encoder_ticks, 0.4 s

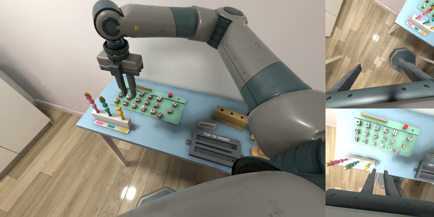R joints 91 21 -80 111 -86 99 -56, 519 -27 255, 1 0 -100, -56 -83 -1, 27. L joints 116 77 -85 118 -70 113 -135, 424 458 389, 0 0 -100, 0 -100 0, 128. Torso joints 841. Base. Camera 125 -21 650, 56 -21 -80, -35 -94 0
3084,2289,1134,3310,1067,3172,1413,27,3367,2925,1081,3390,1256,3338,517,128,841,0,0,2048

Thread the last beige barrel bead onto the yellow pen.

3076,2520,1159,3495,1107,3180,1431,27,3365,2928,1080,3390,1253,3337,513,128,842,0,0,2048
